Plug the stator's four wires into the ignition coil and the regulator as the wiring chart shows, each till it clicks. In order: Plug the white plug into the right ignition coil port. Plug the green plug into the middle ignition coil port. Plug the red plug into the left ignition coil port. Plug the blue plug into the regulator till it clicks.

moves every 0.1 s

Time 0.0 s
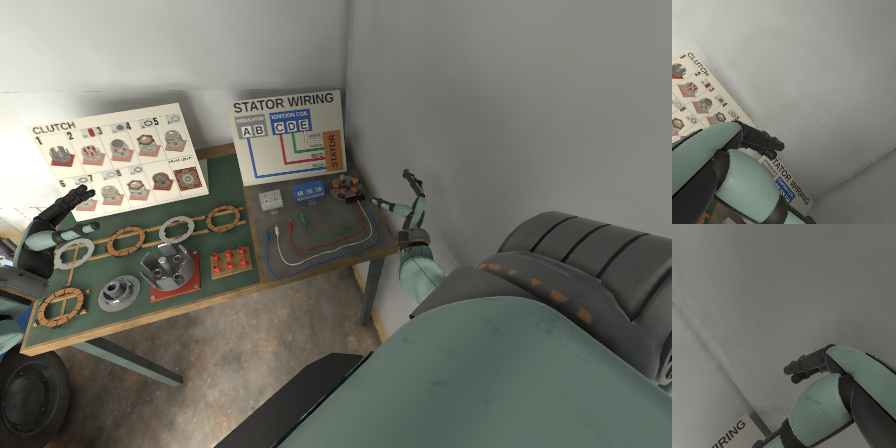C553 R530618365437496578577483561081t513490603i518589604m503590605e573617253 L405589326578483560559490420080t513510603i518411604m503411605e382583209

R501499499 L501498499
L503498497
L508499492
R500498500 L514499486
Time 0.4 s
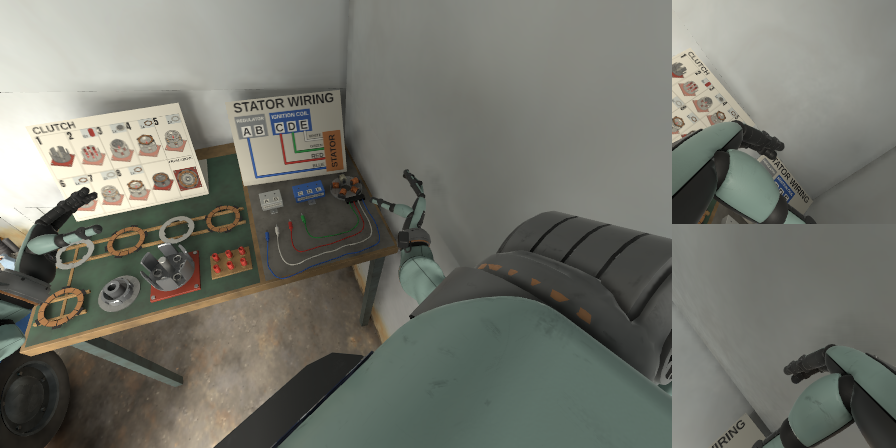C553 R530618365437496578577483561081t513490603i518589604m503590605e573617253 L407589323578483560560490420080t513510603i518411604m503411605e383584208

L518498481
L518498482
L515499486
L510499491
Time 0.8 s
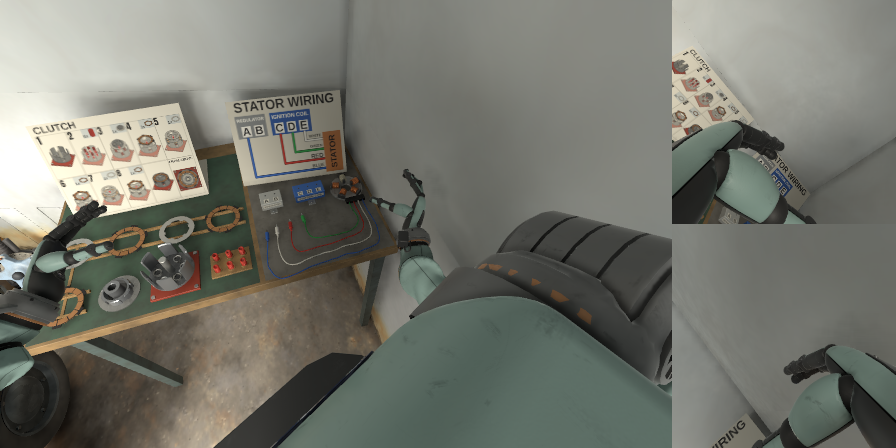C553 R530618365437496578577482561081t513490603i518589604m503590605e573617254 L414589317578483561560490420080t513510603i518411604m503411605e385589201

hold
hold
hold
hold
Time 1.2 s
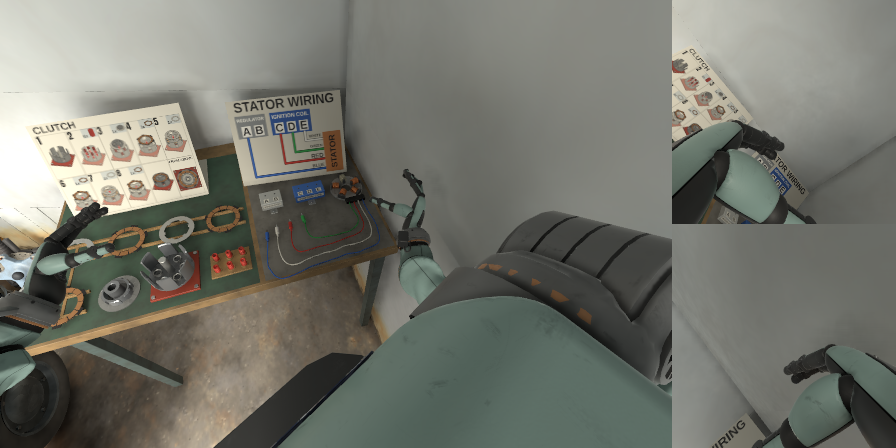C553 R530618365437496578577483561081t513490603i518589604m503590605e573617253 L414589316578483560560490420080t513510603i518411604m503411605e386590199

hold
R501498499 L501497499
hold
R501498499
hold
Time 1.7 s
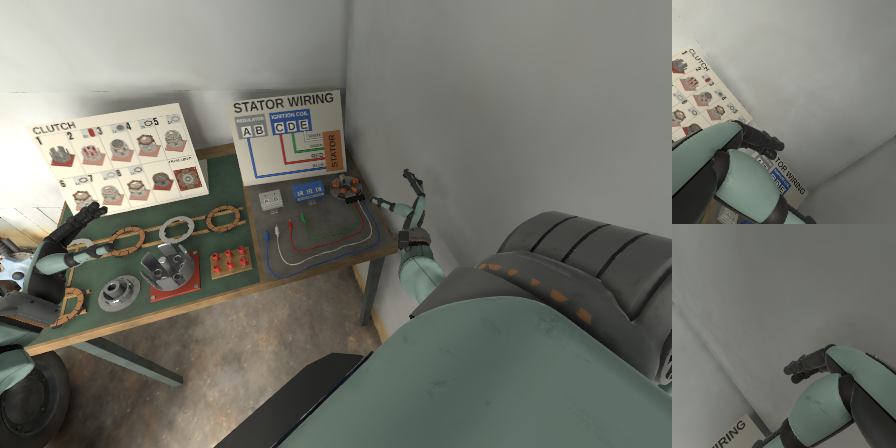C553 R530618365437496578577483561081t513490603i518589604m503590605e573617253 L414588316578483560560490420080t513510603i518411604m503411605e386590200

hold
hold
B504504497
B509510492
B515516486
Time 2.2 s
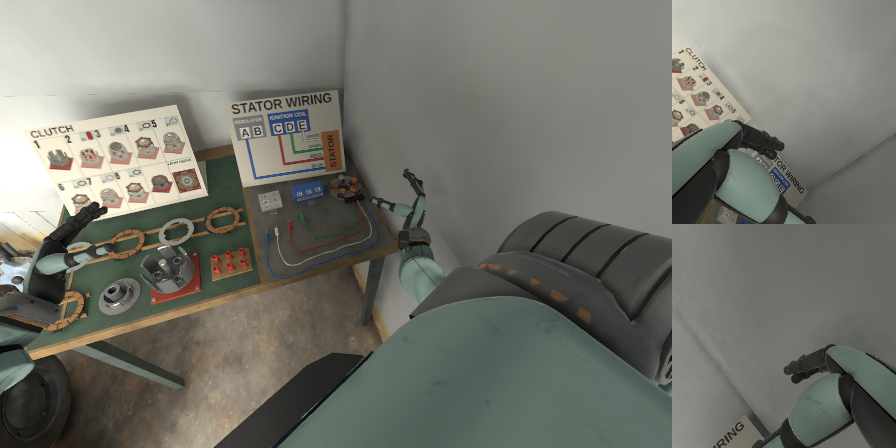C553 R529618365437496578577483561081t513490603i518589604m503590605e571617253 L414588316578483560560490420080t513510603i518411604m503411605e385590199

B521522481
B527528477
B531533473
B536537469
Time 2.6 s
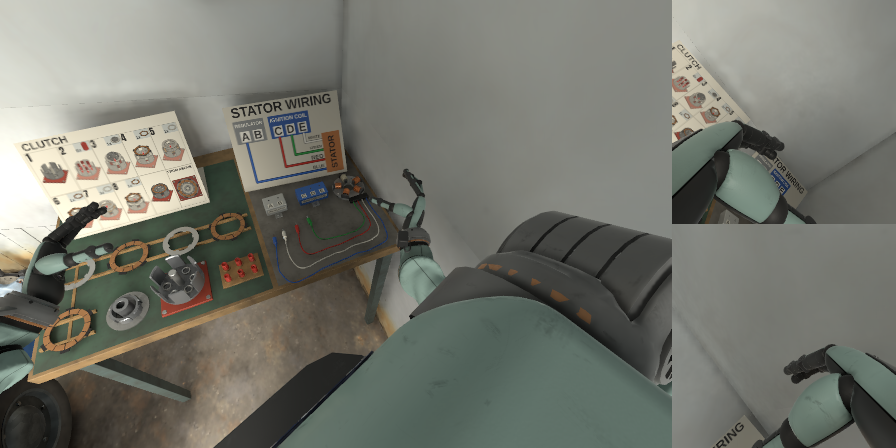C553 R530617365437496578577483561081t513490603i518589604m503590605e574617254 L414588316578483560560490420080t513510603i518411604m503411605e388590198

B540540465
B543543462
B546546460
B547548460
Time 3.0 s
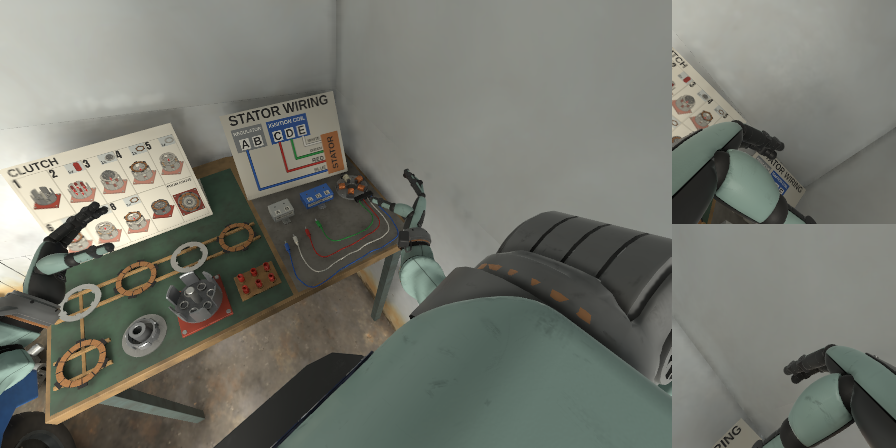C553 R530618365437496578577483561081t513490603i518589604m503590605e575617254 L414588316578483560560490420080t513510603i518411604m503411605e389590198

B547548459
B548548459
B547548459
B545546461
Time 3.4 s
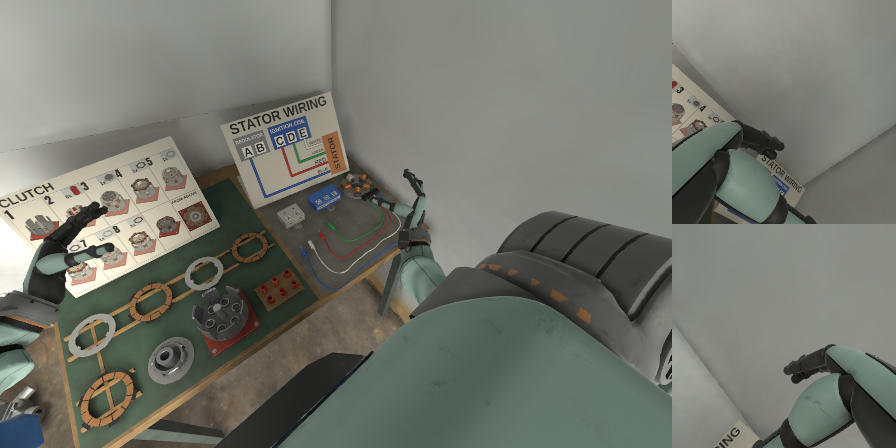C553 R530617365437496578577482561081t513490603i518589604m503590605e577617254 L414588316578482560559490420080t513510603i518411604m503411605e390590198

B542543463
B539539466
B535536470
B530531474
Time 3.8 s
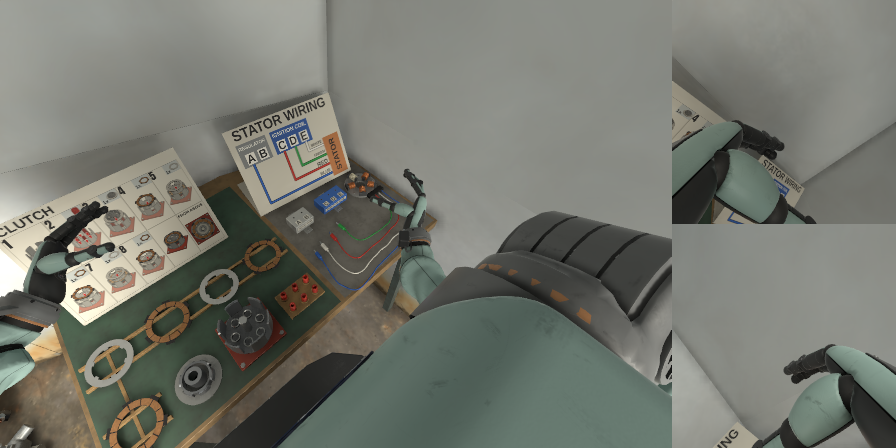C553 R531617365437497578577482561081t513490603i518589604m503590605e576617254 L415589316578482560559490420080t513510603i518411604m503411605e390590198

B525526478
B520521482
B514515487
B508508493
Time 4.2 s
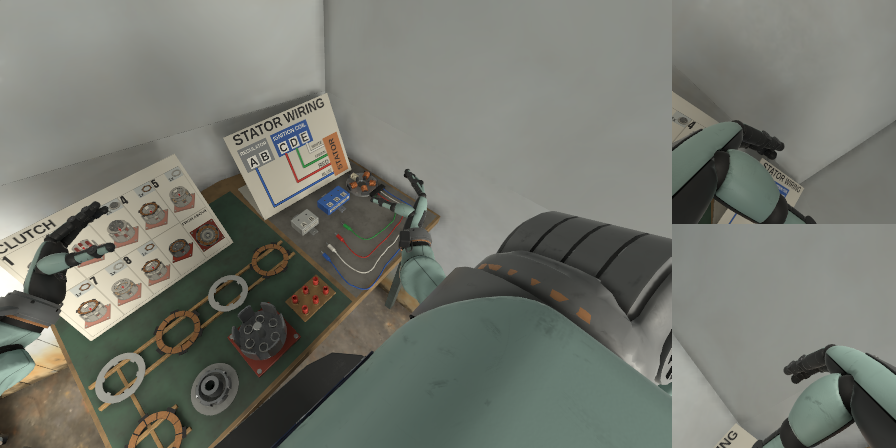C553 R531617365437497578577482561081t513490603i518589604m503590605e575617253 L415589316578482560559490420080t513510603i518411604m503411605e388590199

hold
hold
hold
hold
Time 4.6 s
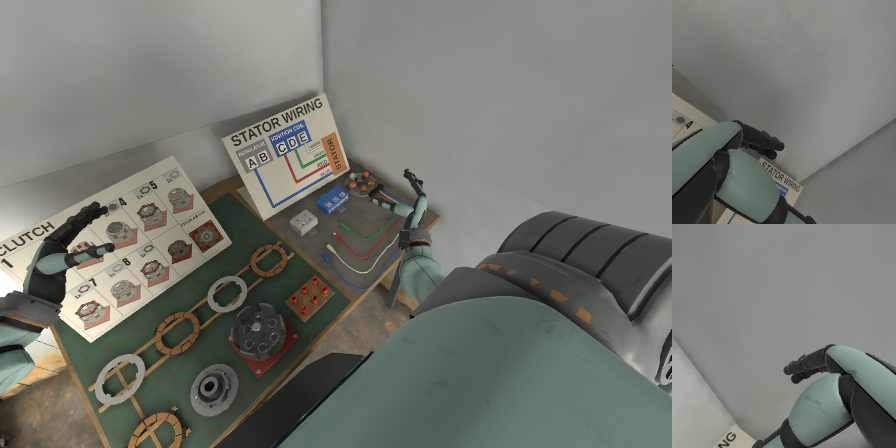C553 R530618365437496578577483561081t513490603i518589604m503590605e572617253 L414588316578483560560490420080t513510603i518411604m503411605e385590199

hold
hold
R499499500 L498500500
R500504500e500505500 L500504500e499504500
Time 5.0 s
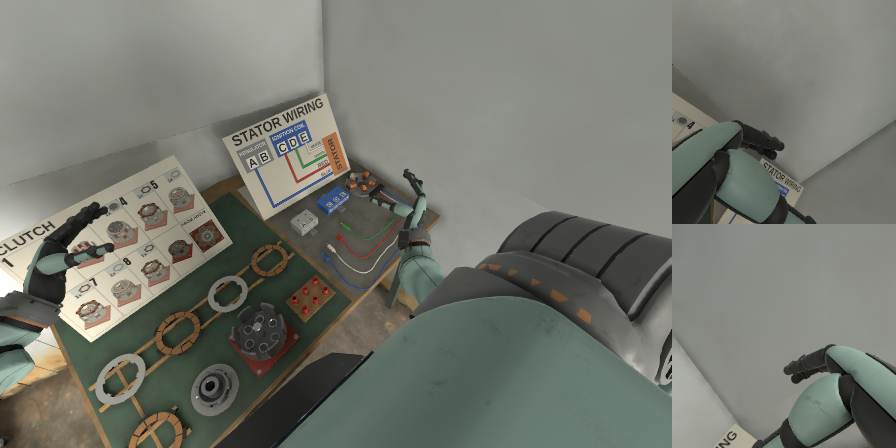C553 R530618365437496578577482561081t513490603i518589604m503590605e573617253 L414589316578483560559490420080t513510603i518411604m503411605e386590200

R501510500e500511500 L502510500e498510500
R502517499e501518500 L502516499e498516500
R501521499e501520500 L501520499e498519500
R500524500e501520501 L500524500e498521501
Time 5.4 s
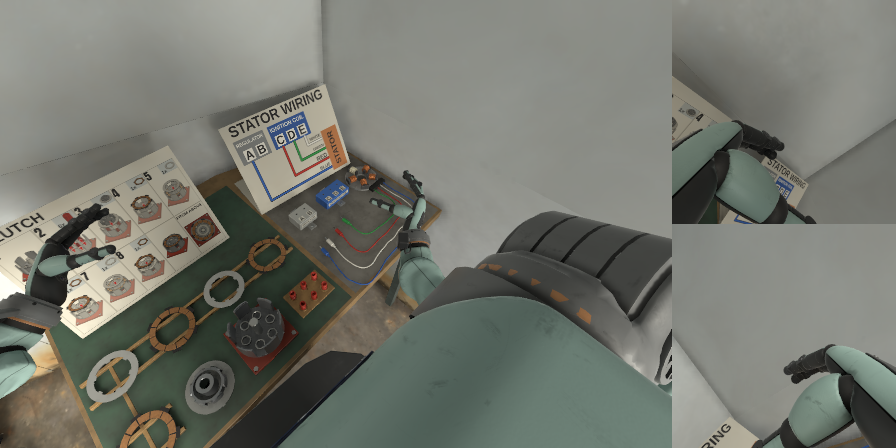C553 R531619364437496578577483561081t513490603i518589604m503590605e573615253 L415590316578483560560490420080t513510603i518411604m503411605e385588199

R500521500e501519501 L499521500e498519501
R500518500e500519500 L500518500e498519501
R501518500e500519500 L500517500e498520500
R501518499e500519500 L500518500e498520500
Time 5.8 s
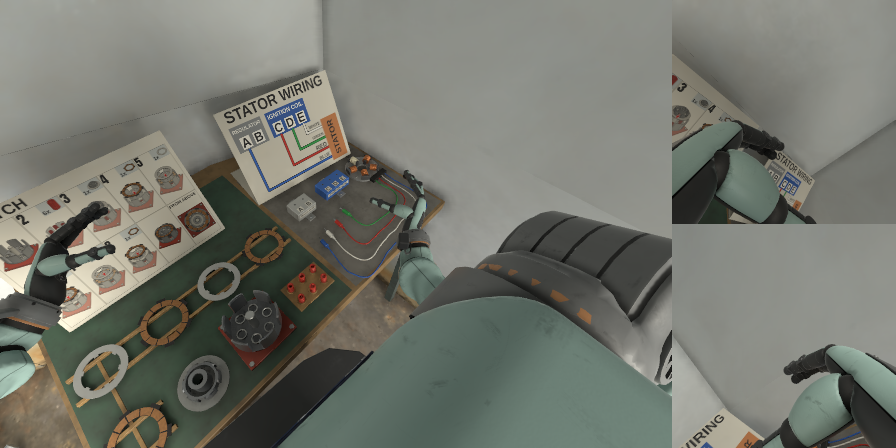C554 R532619363437496578577483561081t513490603i518589604m503590605e575615252 L416590315578483560560490420080t513510603i518411604m503411605e386588198

R501518499e500519500 L501518500e498520500
R500518500e500519500 L501517499e498521500
R500517500e500519500 L500517499e498521500
R500517499e501518500 L500518500e498521500
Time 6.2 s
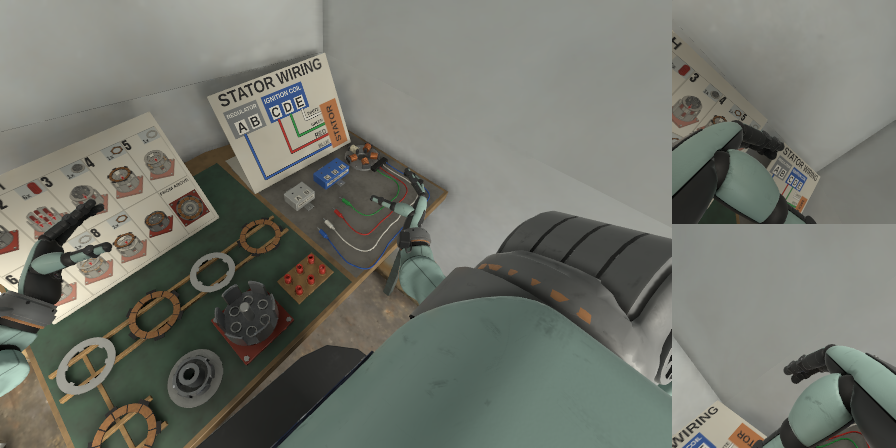C555 R533619361437496578577483561081t513490603i518589604m503590605e576614250 L417590313578483560560490420080t513510603i518411604m503411605e387588197

R501518499e501518501 L501518500e498521500
R501518500e501518501 L501518499e498521500
R501516500e501518500 L501516499e498522500
R500512499e500518499 L501511499e498522499
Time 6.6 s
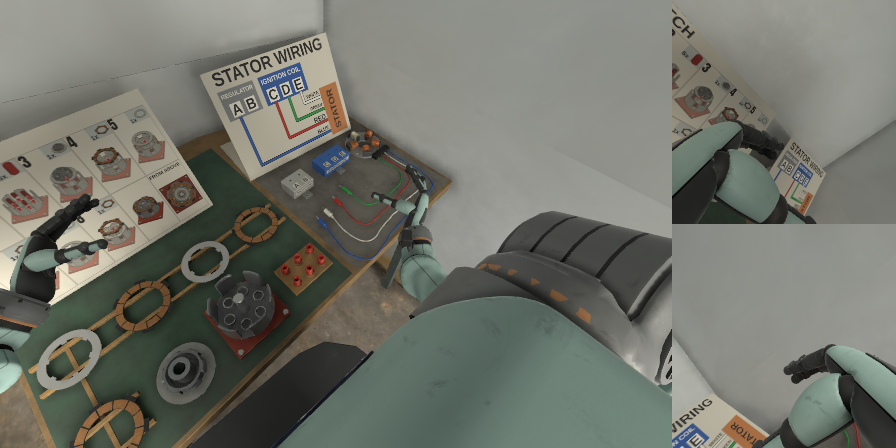C556 R536617359437497578577482561081t513490603i518589604m503590605e579612248 L419588310578483560559490420080t513510603i518411604m503411605e388588194

R500505499e500511499 L501504499e498514500
hold
hold
hold
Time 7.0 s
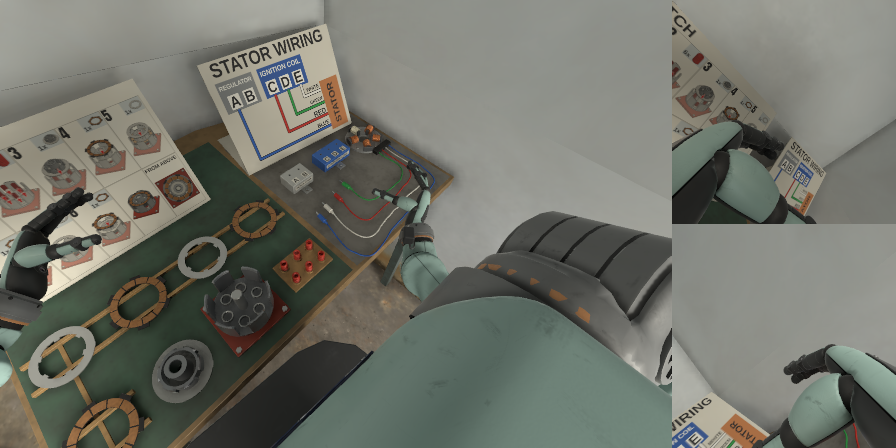C556 R536615358437496578577483561081t513490603i518589604m503590605e580613247 L420586310578483560559490420080t513510603i518411604m503411605e388589193

hold
hold
Rm500499500
Ri498500500m500487500
Ri497500500m500460488
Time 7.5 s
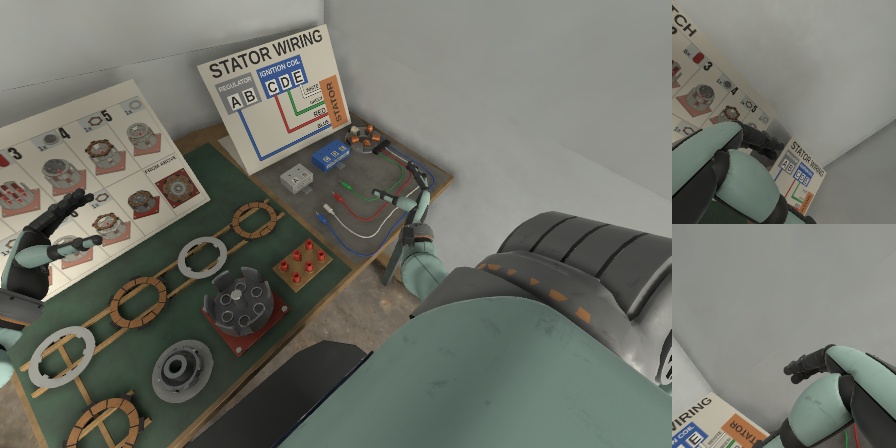C556 R536616358437496578577483561081t513490603i517589604m503587605e580613247 L420587310578483560559490420080t513510603i518411604m503411605e388589193

Ri496500500m501453471
Ri497500500m502464460
Rm502484468
Ri499500500
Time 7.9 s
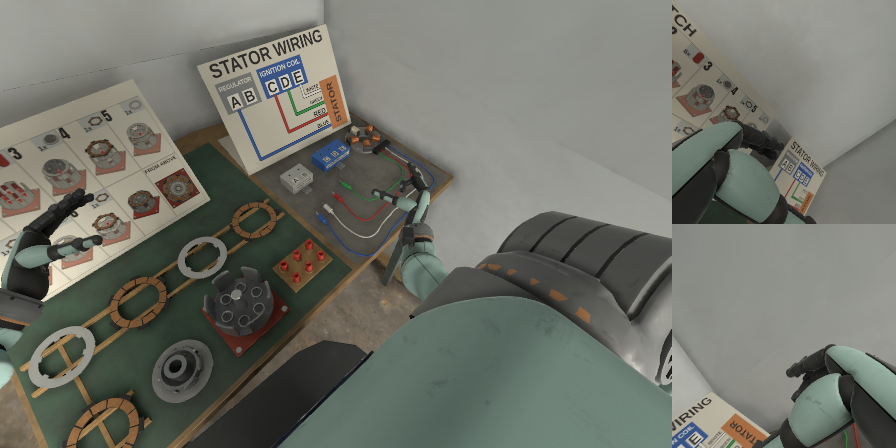C556 R536616358437496578577483561061t513490603i514589604m505538568e580613247 L420587310578483560559490420080t513510603i518411604m503411605e388589193

hold
hold
R499499500500499500500
R493496500501496500500e499501502
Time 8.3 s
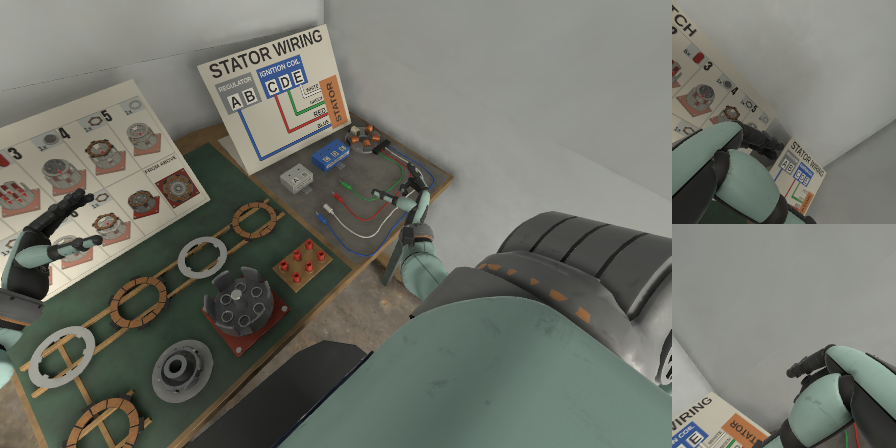C556 R536616358437496577577483562061t513490603i513589604m505537563e580613247 L420587310578483560559490420080t513510603i518411604m503411605e388589193

R481490499502490499500e498502503
R468486497503483498500e498503507
R456485495503477497500e498504510
R449486491501473495500e498505513
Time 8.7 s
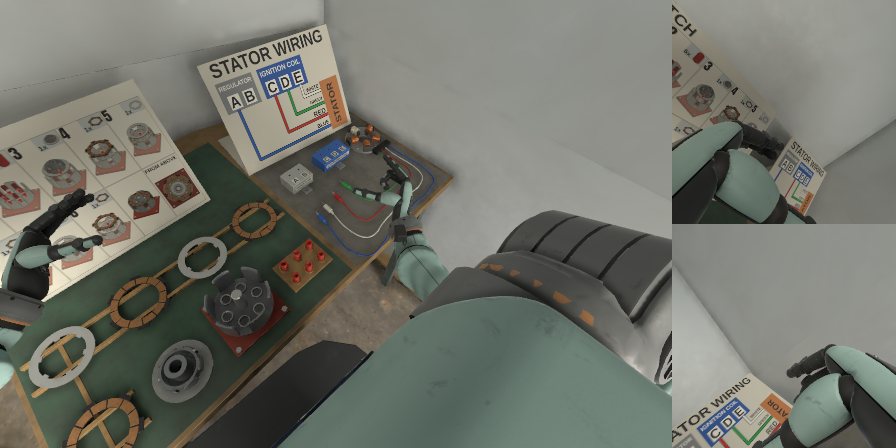C556 R521611357420496560559478577061t513489603i513589604m505537563e578614250 L420587310578483560559490420080t513510603i518411604m503411605e388589193

R447491487498471491500e498506515
R449498485494472487500e498506518
R456506485491475483500e498505520
R467513488488481480500e498504520
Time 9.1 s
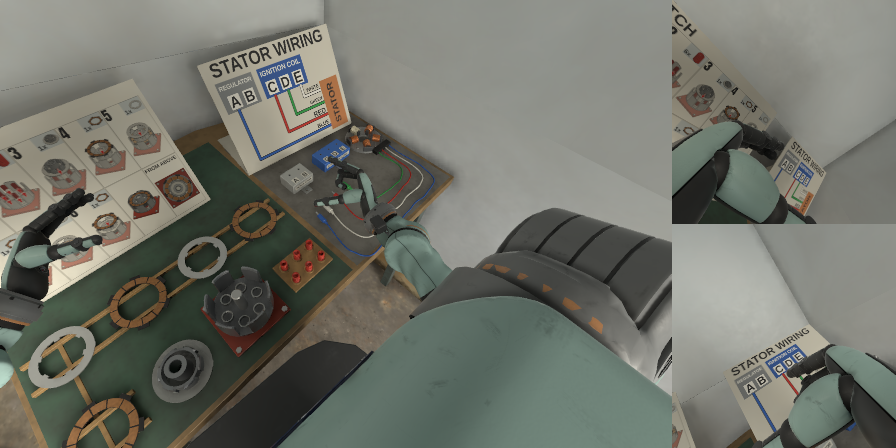C556 R498611350404516523519478596061t513489603i513589604m505537562e576617256 L420587310578483560559490420080t513510603i518411604m503411605e388589193

R480518492486489477500e497505520
R494519499486497476500e496505519
R505516505487503477500e495504518 L501498499
R512511509490509479500e494503517
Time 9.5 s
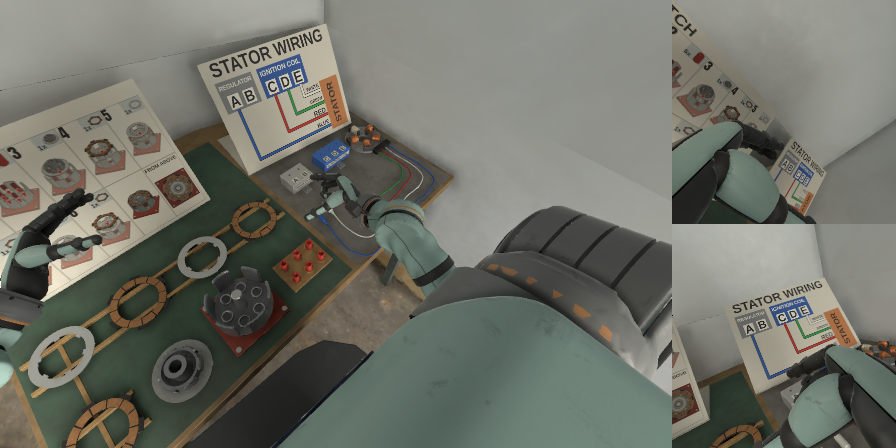C556 R494620348414550509508495600061t513489603i513589604m505537563e574619264 L420587310578483560559490420080t513510603i518411604m503411605e388589193

R517507511493512482500e495503514
R517504510495512487500e495503511
R513501507497509491500e496502508
R508499503498505494500e497501504
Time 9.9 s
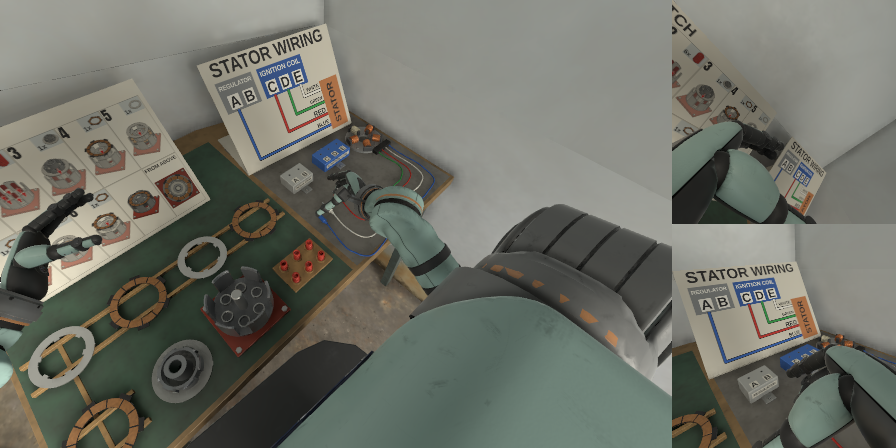C556 R501623353429568518524500597061t513489603i513589604m505537563e572620269 L420586309578483560559490420080t513510603i518411604m503411605e388589193

R504499501e498500502
R502499500500501500500e499500500
hold
hold
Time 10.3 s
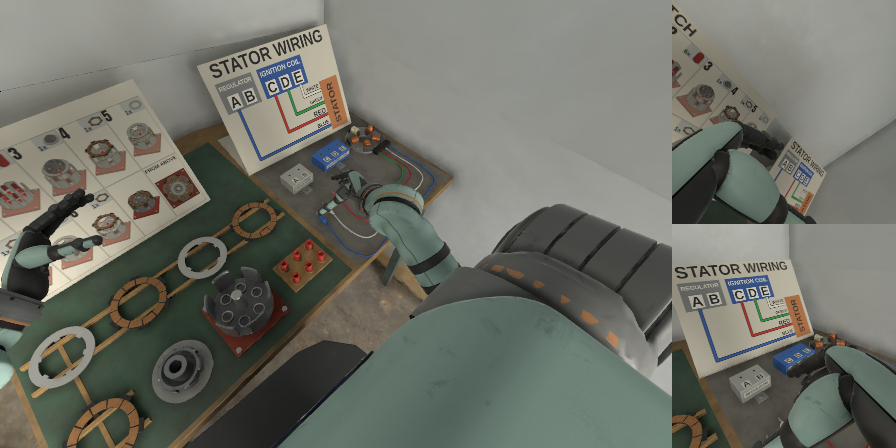C556 R502624354430569519526500597061t513489603i513589604m505537563e571620269 L420587309578483560559490420080t513510603i518411604m503411605e388589193

R501504501500502499500t500502501i500498501
R502510502499505497500t500508501i500492501
R502511502498508496500t500510498i500489496e489504499
R502512502497511495500t500512494i500488492e490503502
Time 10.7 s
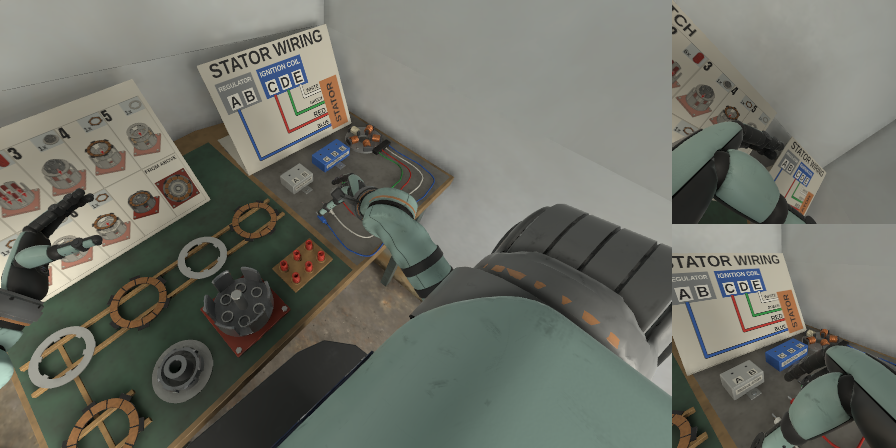C556 R503627355434572522533501594052t512495604i513580605m505537563e568621268 L420587309578483560559490420080t513510603i518411604m503411605e388589193

R503514503496513494500i500488487e487504503
R503515504496515493500i500490490e483504504
R503517504496516492500t497498492i501490494e481505505
R503516504496516493500i501491498e481504507
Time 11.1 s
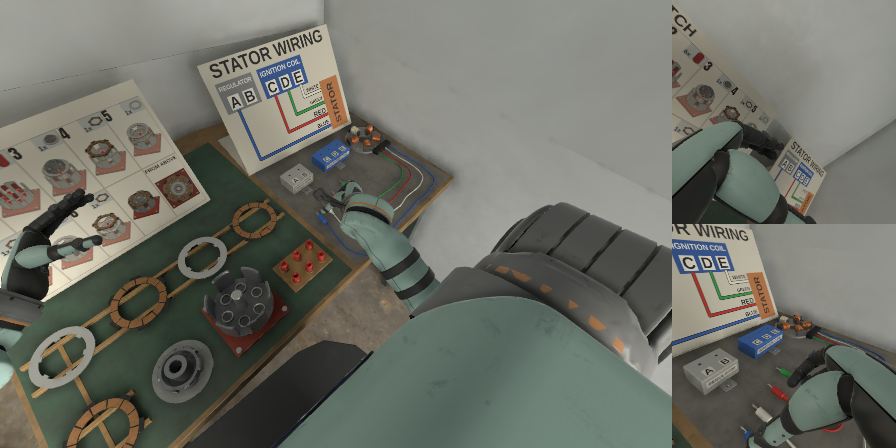C556 R504635357448580531553502585031t514508605i513566592m505537563e562623270 L420587309578483560559490420080t513510603i518411604m503411605e388589193

R503516503495515493500t499499488i501489500e481504508
R503515503495515493500t499506492i500495500e481503509
R502513503497513494500t500510495i500495500e485502510
R502510502498510495500t500510497e490501510
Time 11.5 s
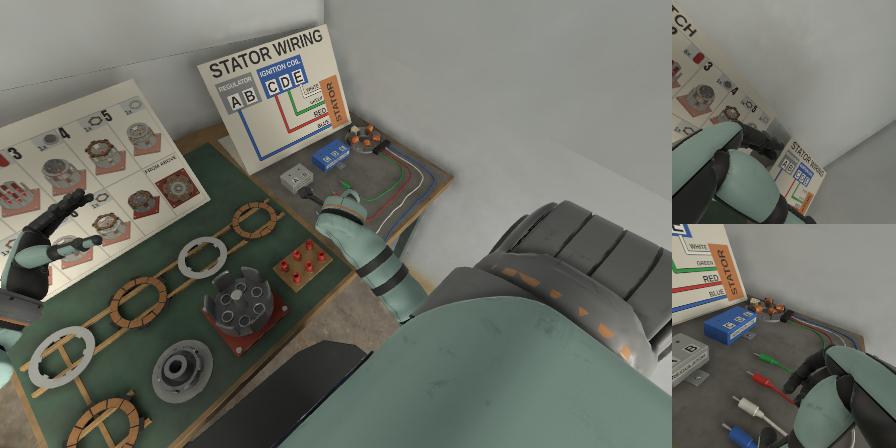C556 R506643359464586535571501571023t513512592i514557592m505537562e555624274 L420587309578483560559490420080t513510603i518411604m503411605e388589193

R502509502498507496500t501509499i500497500e495500509
R502507502498504498500i500499500e499499508
R502504501t500502499i501494498m500500499
R501500500500500500500t500499500i500499500m499500500
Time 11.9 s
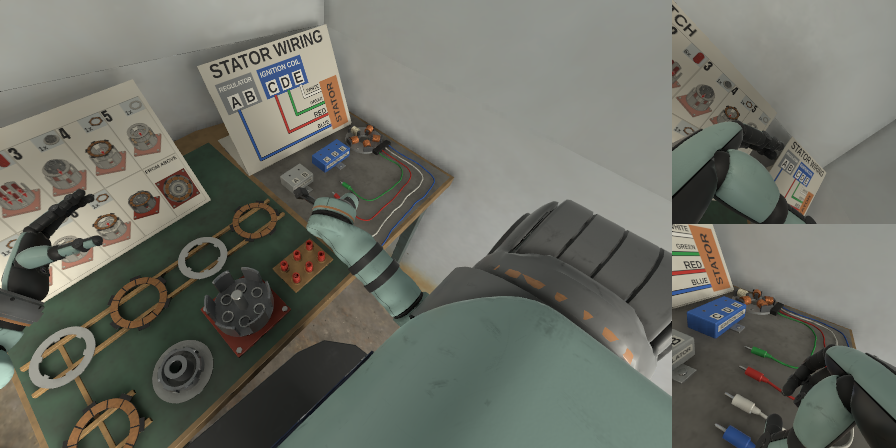C556 R507647360470588536576500565013t514520591i515554591m505537562e554624277 L420587309578483560559490420080t513510603i518411604m503411605e388589193

Rt501503500
Rm500500501
Ri500500499
Rt500506497i501494497m500500498
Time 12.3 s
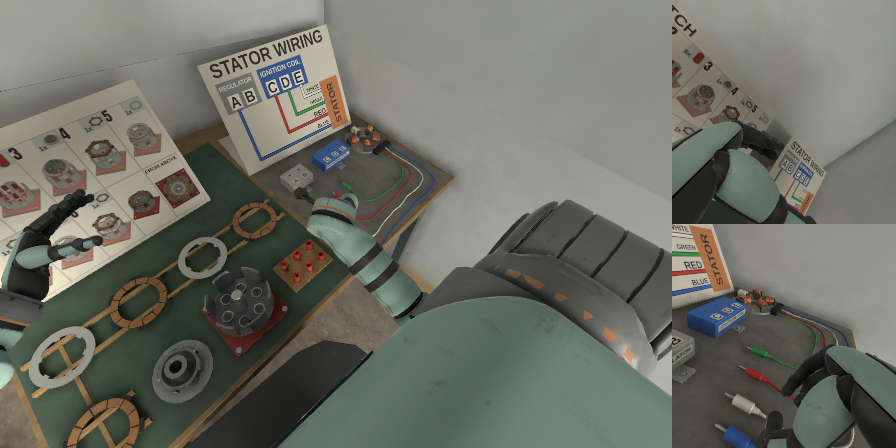C556 R507646360470588536576499565010t515523591i515554591m505537563e554624277 L420587309578483560559490420080t513510603i518411604m503411605e388589193

Rt500501500i500501500m500500499
Rm500500501
Rm500500501
hold
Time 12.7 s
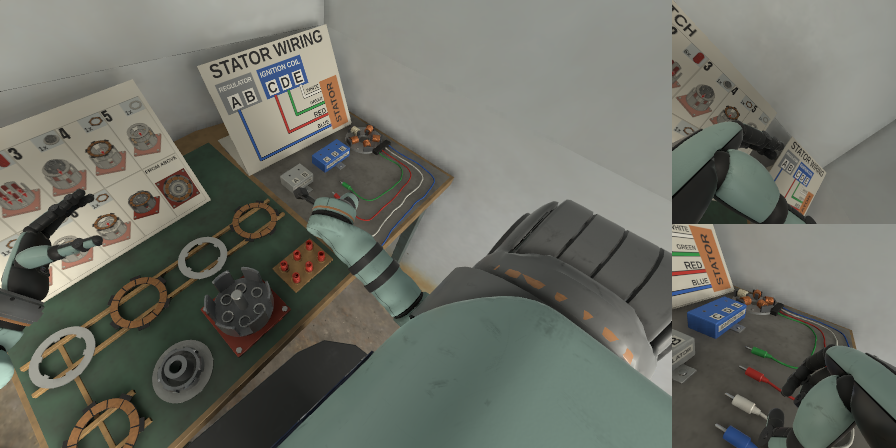C556 R507646360470588536576499565009t515524591i515554591m505537562e554624277 L420587309578483560559490420080t513510603i518411604m503411605e388589193

hold
R495502500e500500507
R489506500e500499513
R487509500e500499515
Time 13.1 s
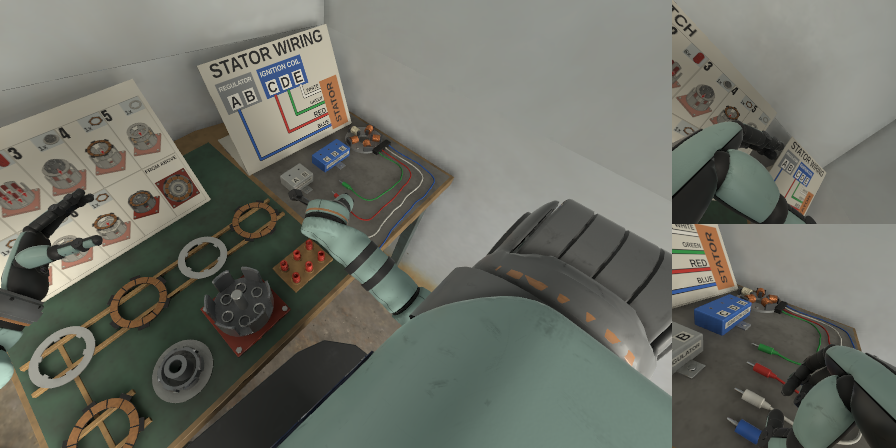C556 R503648360470588536576499565009t515524591i515555591m505537562e554624279 L420587309578483560559490420080t513510603i518411604m503411605e388589193

R487512500e500498514
R490514500e499499511
R493514499e499499506
R496512500
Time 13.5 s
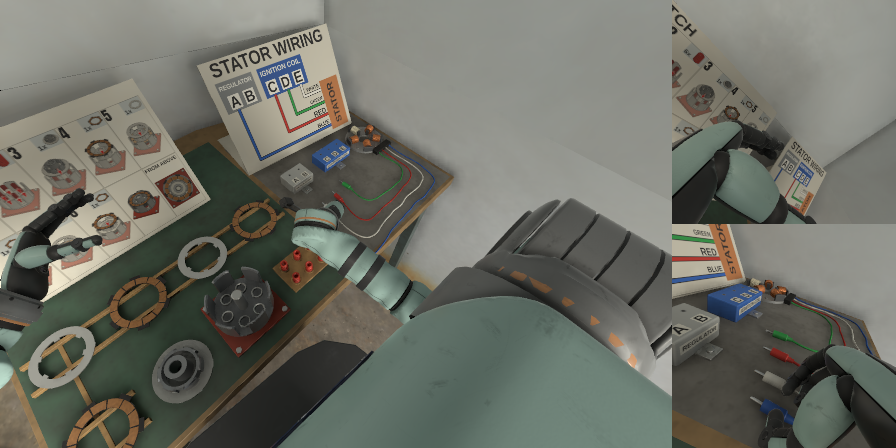C556 R499655360470588536576499565009t515524591i515555591m505537562e554624284 L420587309578483560559490420080t513510603i518411604m503411605e388589193

R499509500
R500507499
R500505499
R499502498
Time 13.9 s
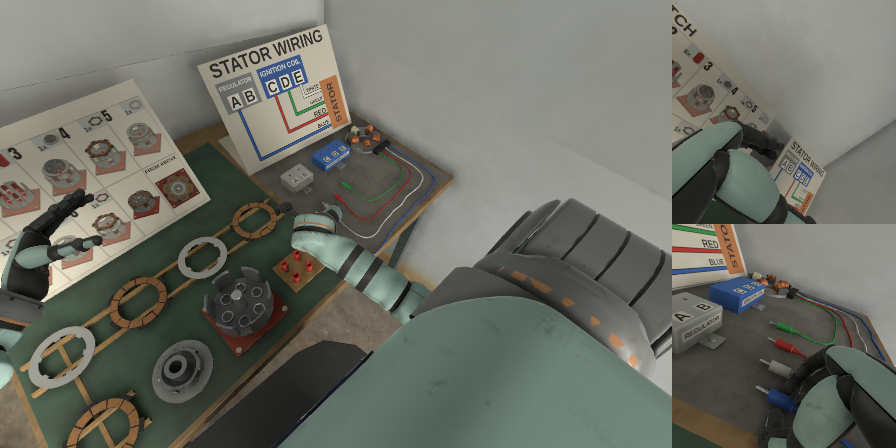C556 R498659360470588536576499565009t515524591i515555591m505537562e554624284 L420587309578483560559490420080t513510603i518411604m503411605e388589193

R498499497
R497499496
R496499496
R496499496
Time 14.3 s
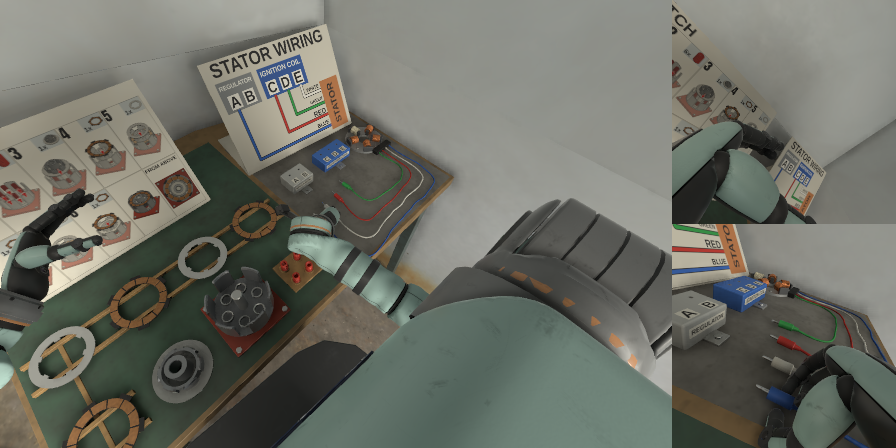C556 R497659358470588536576499565009t515524591i515555591m505537562e553624283 L420587309578483560559490420080t513510603i518411604m503411605e388589193

R497499496
R497499496
R497498497
R499494499
